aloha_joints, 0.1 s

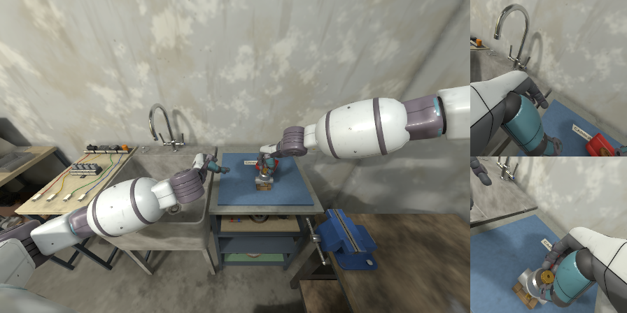R joints 124 27 -129 103 -119 33 -115, 727 1 141, 0 -1 -100, 85 52 -1, 29, tips 21 33 153, 34 82 155, 9 83 155. L joints 42 55 -44 133 1 -76 136, 655 204 191, 67 -49 -57, -59 -81 1, 45, tips 21 -13 153, 21 -103 155, 9 -55 92. Torso joints 527. Camera 163 19 654, 76 18 -62, 23 -97 0
[0.735, 0.963, -0.769, 2.327, 0.021, -1.326, 2.376, 0.38, 0.021, -0.013, 0.153, 0.021, -0.103, 0.155, 0.009, -0.055, 0.092, 2.168, 0.478, -2.252, 1.802, -2.082, 0.583, -2.011, 0.24, 0.021, 0.033, 0.153, 0.034, 0.082, 0.155, 0.009, 0.083, 0.155, 0.527]

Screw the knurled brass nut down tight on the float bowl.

[0.734, 0.961, -0.770, 2.326, 0.020, -1.326, 2.376, 0.37, 0.021, -0.014, 0.153, 0.021, -0.103, 0.155, 0.009, -0.055, 0.092, 2.187, 0.473, -2.289, 1.781, -1.997, 0.483, -2.140, 0.24, 0.021, 0.033, 0.153, 0.034, 0.082, 0.155, 0.009, 0.082, 0.155, 0.527]
